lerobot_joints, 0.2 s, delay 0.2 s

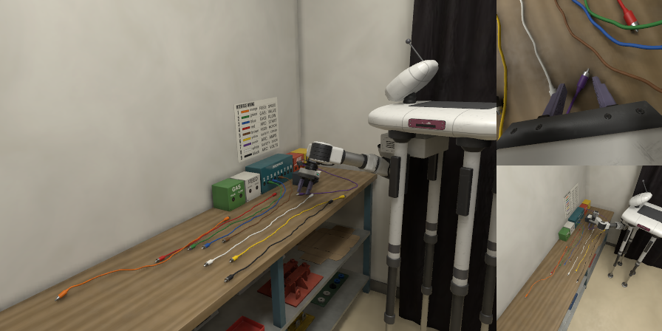R joints -69 108 96 121 95 100 -145, 645 177 22, -3 51 -86, 100 8 1, 50. Torso joints 558. Base. Camera -655 1452 668, 79 -56 -26, -59 -80 -7
{"j1.pos": -68.8, "j2.pos": 108.5, "j3.pos": 96.5, "j4.pos": 120.8, "j5.pos": 95.3, "j6.pos": 99.8, "j7.pos": -144.6, "grip.pos": 45, "t1.pos": 558.1, "forward.pos": 0.0, "left.pos": 0.0, "turn_left.pos": 0.0}

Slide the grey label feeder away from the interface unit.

{"j1.pos": -69.3, "j2.pos": 109.4, "j3.pos": 94.8, "j4.pos": 120.3, "j5.pos": 93.5, "j6.pos": 100.5, "j7.pos": -143.4, "grip.pos": 45, "t1.pos": 558.2, "forward.pos": -0.1, "left.pos": 0.0, "turn_left.pos": 0.0}
